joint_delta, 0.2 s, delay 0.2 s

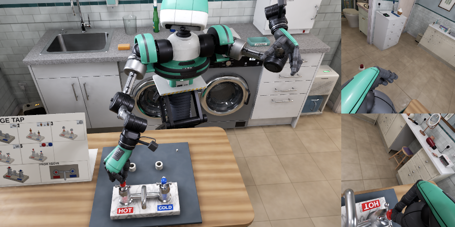R joints 58 32 -20 72 7 -99 54, 620 -429 162, -1 0 -100, 53 -85 0, 0, tips 14 40 125, 17 50 125, 6 44 69, -10 41 62, -22 40 56. L joints 84 41 -26 107 57 -107 102, 524 192 481, 43 -65 -63, -72 -67 19, 96, tips 15 12 123, 21 -106 124, 4 -106 125, -13 -107 122, -28 -104 102. Torso joints 290. Base. Camera 1210 -414 923, -75 22 -63, 28 96 -1

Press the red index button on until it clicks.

R487499500490499516504500t501510497i501492497m500500498r500500499l501501498 L503496496495497501499500 B500500500
